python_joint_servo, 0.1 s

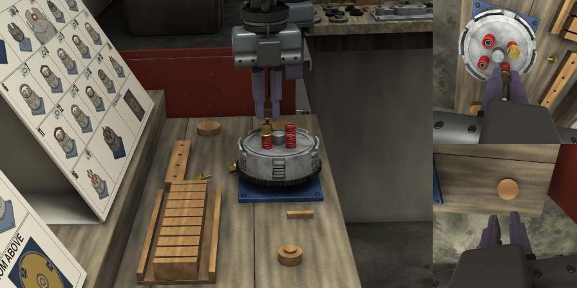R joints -20 3 -10 107 7 -87 -11, 309 -201 120, 0 0 -100, 26 -97 0, 17. L joints 3 -7 -45 80 43 -86 97, 356 -19 117, 0 0 -100, 100 8 0, 12. Torso joints 786. Base. Camera 374 922 468, 6 -92 -40, -100 -4 -5
right.servo_j([-0.342, 0.056, -0.182, 1.862, 0.129, -1.515, -0.200])
right.gripper.move(0.017)
left.servo_j([0.057, -0.120, -0.778, 1.396, 0.745, -1.505, 1.695])
left.gripper.move(0.012)
torso.move(0.786)
base.move(0.000, 0.000, 0.000)

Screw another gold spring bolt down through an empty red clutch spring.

left.servo_j([0.051, -0.133, -0.759, 1.374, 0.735, -1.479, 1.688])
left.gripper.move(0.000)
